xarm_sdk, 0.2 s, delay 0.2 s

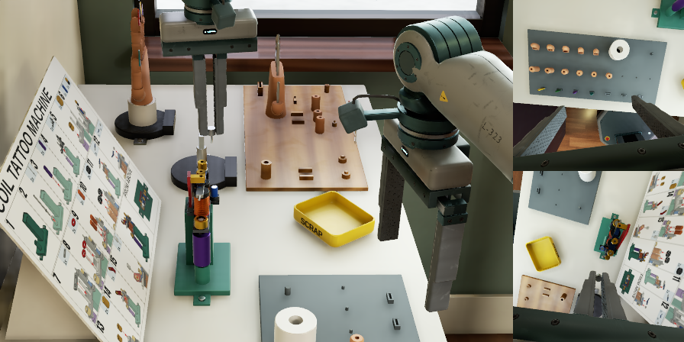R 689 -158 201, -1 0 -100, 99 -10 -1, 11. L 528 196 178, 0 0 -100, 0 -100 0, 128. Base. Camera 914 925 767, -23 -83 -50, -97 25 1
right.set_servo_cartesian([689.2, -158.2, 200.8, -179.4, -0.2, 84.0])
right.set_gripper_position(76)
left.set_servo_cartesian([528.0, 195.9, 177.9, -179.9, 0.1, 0.1])
left.set_gripper_position(850)
base.move(0.0, 0.0, 0.0)

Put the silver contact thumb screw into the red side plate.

right.set_servo_cartesian([728.3, -76.3, 216.3, -180.2, -0.1, 76.6])
right.set_gripper_position(0)
left.set_servo_cartesian([528.0, 196.3, 177.5, -180.0, 0.1, 0.1])
